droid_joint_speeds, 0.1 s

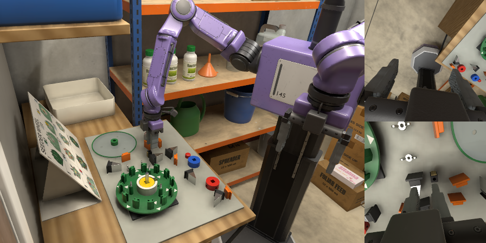R joints 148 51 -15 114 -57 -37 49, 376 -443 92, 0 0 -100, -36 -93 0, 25. L joints 156 -2 18 83 20 -88 44, 525 124 422, 0 0 -100, 0 -100 0, 94. Torso joints 828. Base. Camera 1067 184 770, -70 -49 -52, -61 79 7

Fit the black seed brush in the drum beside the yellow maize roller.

[-0.11, 0.09, 0.00, -0.03, -0.17, 0.09, 0.10, 0.74, 0.00, 0.00, 0.00, 0.02, -0.01, 0.03, -0.01, 0.00, 0.007, 0.000, 0.000, 0.00]
